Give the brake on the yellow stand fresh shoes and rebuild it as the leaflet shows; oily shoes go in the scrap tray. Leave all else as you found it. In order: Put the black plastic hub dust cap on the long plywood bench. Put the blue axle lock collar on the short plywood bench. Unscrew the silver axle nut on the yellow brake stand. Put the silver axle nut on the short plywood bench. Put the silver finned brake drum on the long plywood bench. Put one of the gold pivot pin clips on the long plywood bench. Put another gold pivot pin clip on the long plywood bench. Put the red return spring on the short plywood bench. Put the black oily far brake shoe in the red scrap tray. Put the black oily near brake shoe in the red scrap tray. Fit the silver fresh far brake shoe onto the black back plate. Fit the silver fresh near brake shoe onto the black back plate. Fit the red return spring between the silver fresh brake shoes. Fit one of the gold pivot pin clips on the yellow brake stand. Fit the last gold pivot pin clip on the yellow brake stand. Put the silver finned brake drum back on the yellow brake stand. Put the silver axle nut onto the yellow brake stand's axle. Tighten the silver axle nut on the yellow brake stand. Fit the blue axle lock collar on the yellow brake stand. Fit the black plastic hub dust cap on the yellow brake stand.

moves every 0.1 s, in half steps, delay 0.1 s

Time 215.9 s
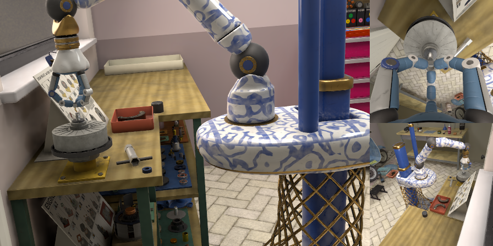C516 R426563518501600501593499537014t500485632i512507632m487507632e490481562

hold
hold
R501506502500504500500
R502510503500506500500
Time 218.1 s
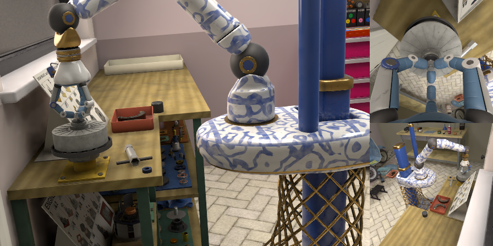C516 R426568518500600500594500535014t500485632i513507632m487507632e490481563

hold
R502500499500506500500i489494491m510494493
R502500499500520500500t500507496i488493491
R500500500500558500500m510493493
R500500500500598500500
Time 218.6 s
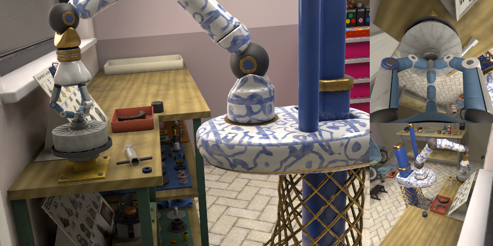C516 R426568518500600500599500515014t500484632i513506632m487507632e490481561

R500500500501618502500
R500500500501620502500
R500500500500620500500
R500500500500620500500
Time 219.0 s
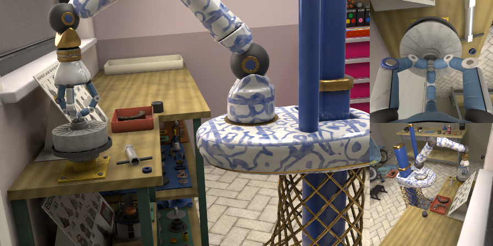C516 R426568518500600500575500434014t500484632i512506632m487507632e493479556

R498498501500620500500
R500498503501620502500
R500500503501620502500
R501500502500620500500
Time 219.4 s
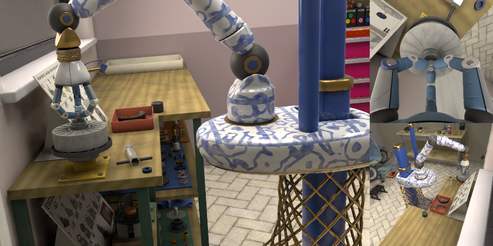C516 R426569518500600500495500400014t500485632i512506632m487507632e495478551

R501500502500620500500
R501500502500622500500
R501500502500622500500
R501500502500620500500
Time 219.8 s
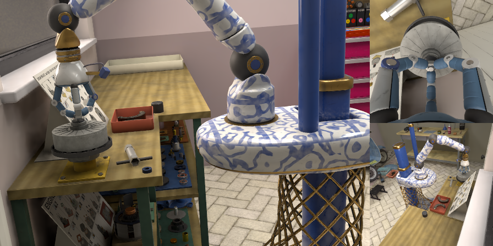C516 R425569518500600500418500442014t500485632i512506632m487507632e496477546

R502498503501620502500
R502498503501622502500
R502500503500622500500
R501500502500620500500
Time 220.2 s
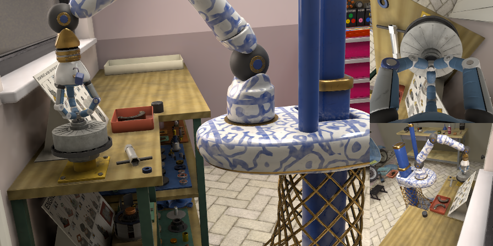C516 R425569518500600500404500527014t500485632i513506632m487507632e498477542

R503500500501620502500
R503500500500620503500
R503500500498620501500
R503500500500620500500
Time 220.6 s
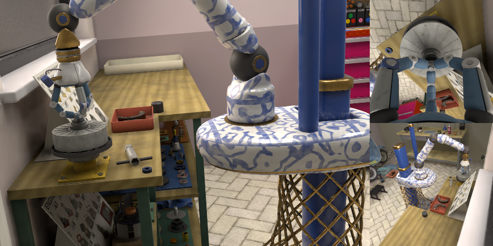C516 R425569518500600500461500592014t500485632i513506632m487507632e499477537

R502500499500620500500
R502500499501620502500
R502500499501620502500
R502500499500620500500
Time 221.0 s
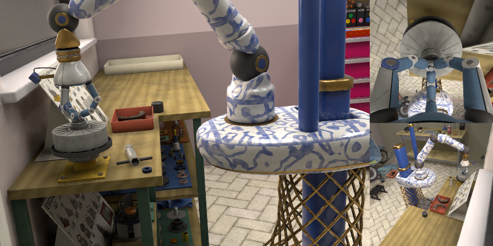C516 R425569518500600500549500587014t500485632i513506632m487507632e500478532

R500500497500618500500
R500500497501612502500
R500500497501570502500
R500500497500526500500
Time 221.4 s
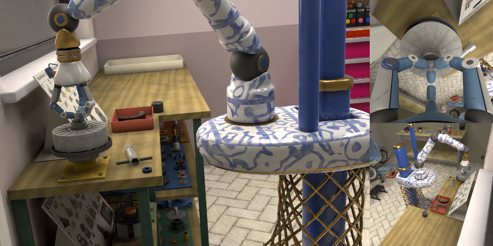C516 R426569518500600500595500531014t500485632i513506632m487507632e502479528

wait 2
Rt500504498i493497496m505497497
R499500498500496500500t500500501i499500500m501500500
R499500498500492500500t500499500i501500500m499500500
R500500497500482500500t500498500i501500500m498500500
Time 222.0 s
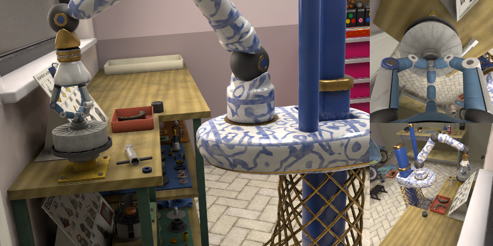C516 R426569518500600500595500531015t500484633i514507633m487508633e502479528

R500500500500442500500t500497499i501500499m498501499
R500500500500402500500t500497499i502501499m497501499
R500500500502384499500t500497500i502501499m497502500
R500500500502380499500i502501499
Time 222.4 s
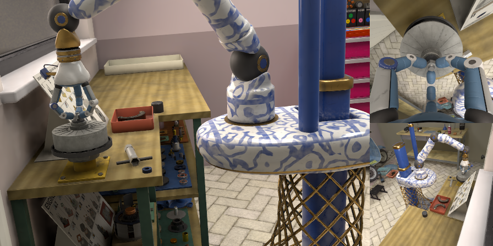C516 R426569518500600500568500574021t500481632i516509633m484508632e501478531

R500500500499380498500
R500500503499380498500i501501500
R498500501500380500500
R500500500500380500500
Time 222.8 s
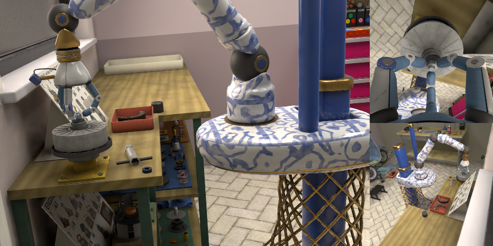C516 R425569518500600500484500599024t500479632i518510632m483509632e499477536

R500500500499380498500
R500500500499380498500
R500500500500382500500m499501500
R501500502500382500500
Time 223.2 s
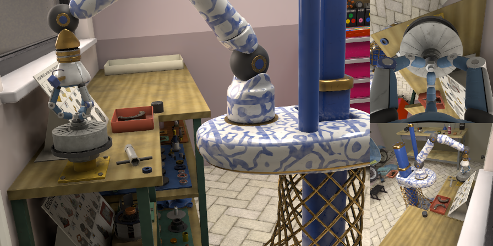C516 R425569518500600500413500549025t500479632i518510632m483510632e498477541

R501500502502380499500
R500500500502380499500
R500500500499382498500
R500500500499380498500
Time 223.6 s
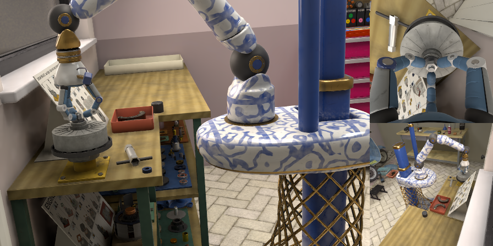C516 R426569518500600500407500463025t500479632i518510632m482510632e496477546

R500500500502378499500
R500500500502378499500
R500500500499380498500
R500502500499380498500
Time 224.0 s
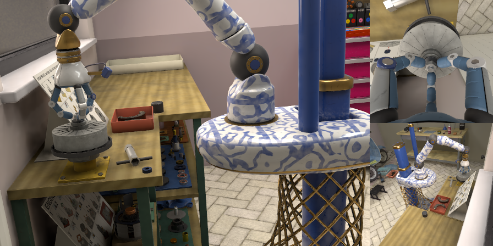C516 R426569518500600500471500404026t500479632i518510632m482510632e495478550

R500502500500380500500
R500500500500378500500
R500500500500380500500
R499500498500380500500
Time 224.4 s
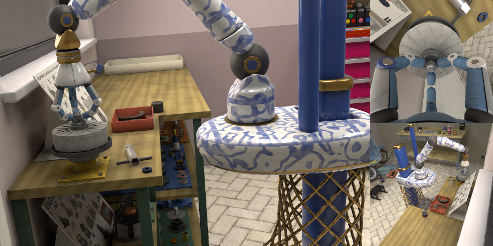C516 R426569518500600500557500418026t500479632i518510632m482510632e493479555

R500500497502382499500
R500500500502380499500
R500500500499380498500
R500502500499388498500
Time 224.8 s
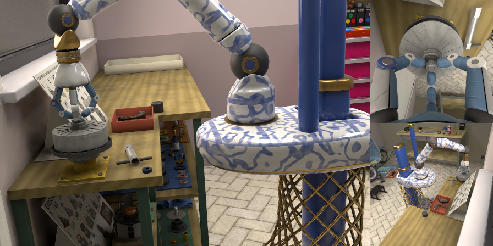C516 R425569518500600501600500493026t500479632i518510632m482510632e490481560

R500500500500430500500
R502500499500474500500
hold
hold
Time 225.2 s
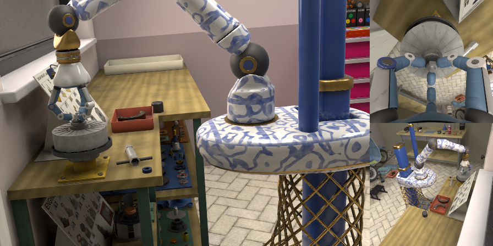C516 R425569517500600500594500535026t500479632i518510632m482510632e489482562

R500500500500502500500t500503500i498499500m502499500
R500500500500504500500t500505500i496498500m504498500
R500498500500508500500
R501498502500516500500t500504500i496498500m504498500
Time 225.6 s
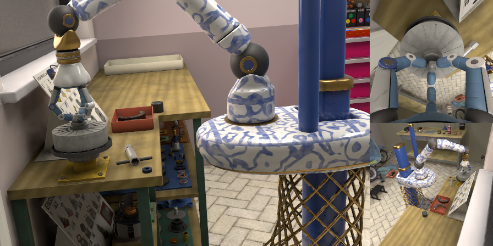C516 R425570517500600500594500533020t500483632i516509632m484509632e489482562

R501500502500556500500t500504500i501501500m504498500
R500500500500596500500t500499500
R500498500500616500500t500501499i497498498m502499499
R501498502501622502500t500504496i490495494m505496495
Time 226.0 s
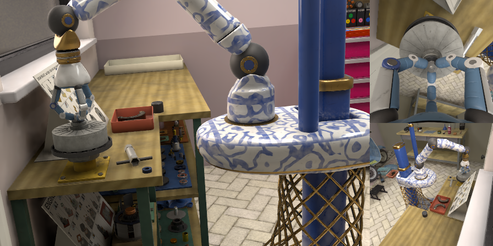C516 R425569518500600500599500484018t500484633i516509633m487508633e491480558

R501500502501622502500t500509494i486492491m509493492
R500498500501620502500t500509494m511493492
R500498500498620501500i489493493
R500496500498620501500
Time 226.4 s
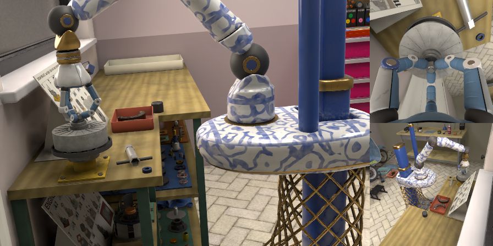C516 R425570518500600500549500413014t500485632i513508631m487507631e493479553

R500496500500622500500
R500496500500618500500
R501496502501620502500
R501496502501620502500
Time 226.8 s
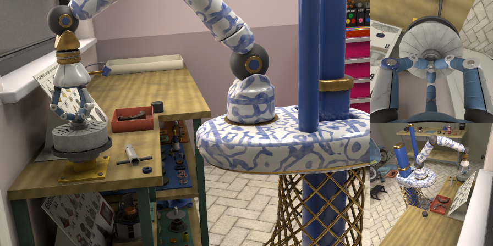C516 R425570518500600500462500407014t500485632i513508632m487507632e495478548

R500496500500622500500
R500496500498620501500
R500496500501620502500
R502496499501620502500
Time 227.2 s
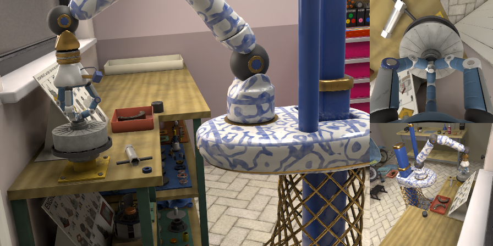C516 R425570518500600500404500473014t500485632i513508632m487507632e497477544

R502496499500620500500i490492492m511494491
R500496500498618501500
R500496500501618502500
R502496499501620502500
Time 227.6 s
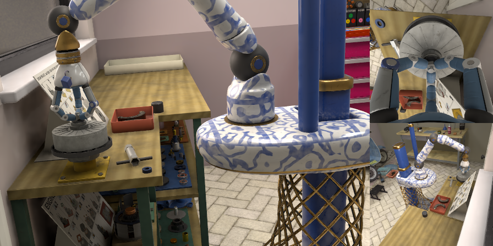C516 R425570518500600500418500558014t500485632i513507632m487507632e498478539

R502496499501620502500
R502496499500620500500
R500496500500620500500
R500496500501620502500
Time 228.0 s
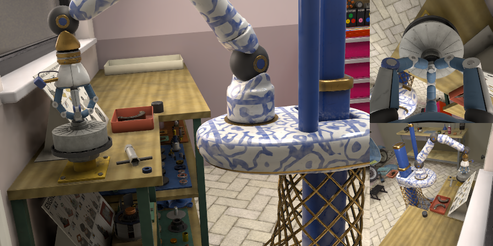C516 R426570518501600500495500600014t500485632i513507632m487507632e499478534

R500496500501620502500
R499496498501622502500
R499496498501620502500
R499494498501612502500
